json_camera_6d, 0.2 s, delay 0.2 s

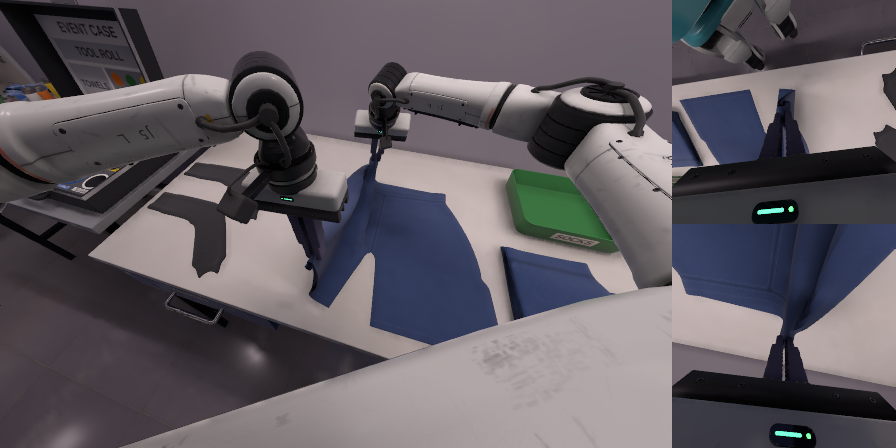R 124 -209 690, 8 24 97, -98 -14 12, 5. L -37 48 405, 10 64 76, -95 -16 26, 7. Base. Head -15 52. Camera 1360, 0 -62 -79
{"right": {"position": [0.124, -0.209, 0.690], "rotation": [-0.163, 0.961, -0.221, -0.983, -0.139, 0.120], "gripper": 0.005}, "left": {"position": [-0.037, 0.048, 0.405], "rotation": [-0.291, 0.751, -0.592, -0.951, -0.160, 0.265], "gripper": 0.007}, "base": [0.000, 0.000, 0.000], "head": [-0.263, 0.907]}

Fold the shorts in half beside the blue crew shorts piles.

{"right": {"position": [0.145, -0.208, 0.680], "rotation": [-0.189, 0.954, -0.232, -0.977, -0.161, 0.137], "gripper": 0.007}, "left": {"position": [0.000, 0.049, 0.391], "rotation": [-0.290, 0.750, -0.594, -0.944, -0.121, 0.307], "gripper": 0.004}, "base": [0.000, 0.000, 0.000], "head": [-0.263, 0.907]}
